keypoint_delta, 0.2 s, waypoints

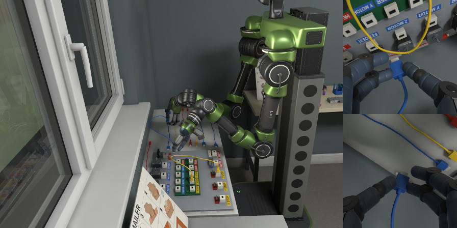R -69 738 1434, -38 91 19, 48 37 -80, 14, tips 0 -13 145, 12 23 147, -12 14 145. L -35 718 1116, -52 85 -5, -39 -29 -87, 13, tips 0 12 145, 12 -23 146, -12 -15 145. Base. Camera 877, -3 44 90, 100 8 0

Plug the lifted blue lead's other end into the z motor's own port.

R513494482490499478472487497t500517493i500500500m500476487 L502499493505504510494497487t500482491i500500500m500523489 B500500500
